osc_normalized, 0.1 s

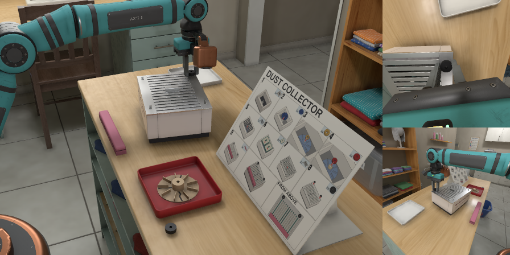R 832 -277 129, 0 0 -100, 93 -37 0, 27. Camera -144 -1240 775, 60 59 -54, 70 -71 1

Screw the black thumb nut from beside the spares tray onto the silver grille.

[0.000, 0.000, 0.000, 0.000, 0.000, -0.278, 0.24]
